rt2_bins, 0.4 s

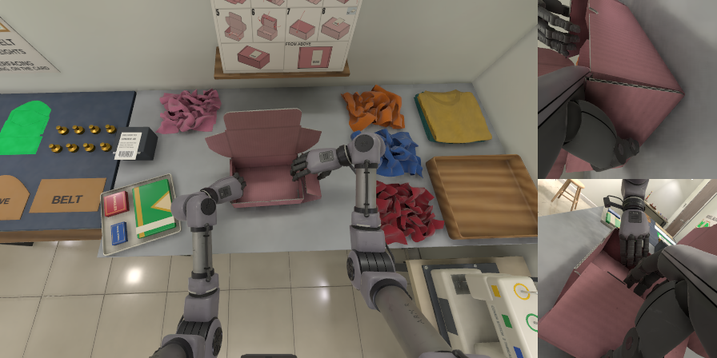R 492 -131 883, -2 28 -96, -7 96 28, 81, tips 15 -4 124, 25 92 125, 5 92 125, -15 92 122, -37 90 109. L 478 126 821, 58 4 -81, -16 98 -7, 4, tips 12 -36 123, 21 -54 124, 5 -57 123, -12 -59 121, -31 -61 109. Base. Head 0 69. Camera 216 -1 1571, 36 0 -93, 0 -100 0

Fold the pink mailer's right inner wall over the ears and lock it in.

0 127 137 127 136 129 127 72 128 120 128 127 122 128 128 123 128 128 125 128 129 123 129 128 128 128 128 128 128 255 128 128 128 128 128 128 128 128 128 128 128 128 129 129 128 128 128 128 128 128
